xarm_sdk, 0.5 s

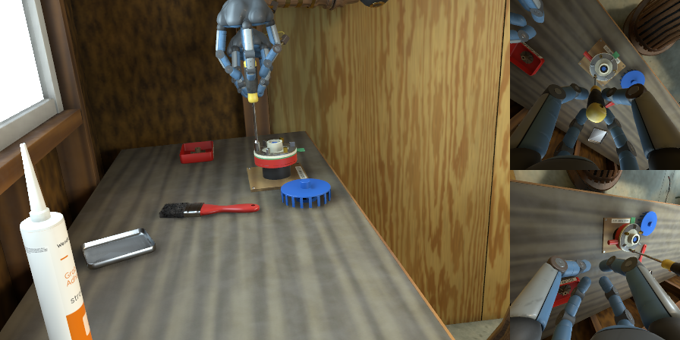R 632 -531 1145, 5 42 -90, 77 57 31, 30, tips 0 -25 179, 24 0 179, 0 25 179, -25 0 179. L 671 -321 1226, 0 0 -100, -99 12 0, 41, tips 0 31 179, 30 0 179, 0 -30 178, -30 0 179. Base. Camera 863 868 1383, -14 -94 -32, -98 18 -9
right.set_servo_cartesian([632.4, -531.2, 1144.9, 161.2, -17.3, 132.2])
right.set_gripper_position(130)
right.move_thumb(0.0, -24.9, 178.8)
right.move_index(24.5, 0.1, 178.8)
right.move_middle(0.4, 24.6, 179.0)
right.move_ring(-24.9, -0.1, 178.6)
left.set_servo_cartesian([671.2, -320.9, 1226.1, 179.9, 0.1, -96.7])
left.set_gripper_position(179)
left.move_thumb(0.0, 30.7, 179.3)
left.move_index(30.4, 0.3, 179.0)
left.move_middle(-0.5, -30.1, 178.3)
left.move_ring(-30.5, 0.3, 178.9)
base.move(0.0, 0.0, 0.0)

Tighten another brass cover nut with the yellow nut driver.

right.set_servo_cartesian([632.4, -531.1, 1145.0, 161.3, -17.3, 132.2])
right.set_gripper_position(131)
right.move_thumb(0.0, -24.3, 178.8)
right.move_index(24.1, 0.1, 178.8)
right.move_middle(0.4, 24.2, 179.0)
right.move_ring(-24.5, -0.1, 178.5)
left.set_servo_cartesian([670.8, -320.3, 1225.6, 180.0, 0.0, -66.7])
left.set_gripper_position(63)
left.move_thumb(0.0, 15.4, 174.4)
left.move_index(12.1, 0.3, 172.1)
left.move_middle(-0.5, -12.7, 172.5)
left.move_ring(-12.2, 0.2, 172.1)
base.move(0.0, 0.1, 0.0)
